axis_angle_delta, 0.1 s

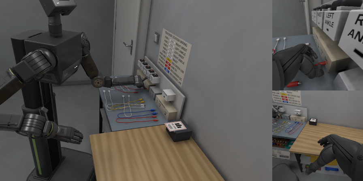R 276 -323 197, -14 51 -85, 97 26 0, 81, tips 13 -10 103, 18 89 104, 3 90 105, -11 90 102, -24 88 86. L 483 551 34, 54 37 -76, 57 -82 1, 11, tips 14 -23 90, 14 -57 92, 5 -37 62, -8 -34 57, -18 -33 50. Base. Camera 646 -936 843, -13 86 -49, 97 21 10

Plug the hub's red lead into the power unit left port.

right position: 0.0 0.0 0.0; rotation: 0.17 -0.98 -0.14 0.1; thumb: 0.0 0.0 0.0
left position: -4.2 -2.6 3.9; rotation: -0.33 0.66 -0.68 7.4; gripper: 1.2; thumb: 0.0 0.1 0.0; index: 0.0 -0.1 0.0; middle: 0.0 0.0 0.0; ring: 0.0 0.0 -0.1; little: 0.0 0.0 0.0
base: 0.0 0.0 0.0
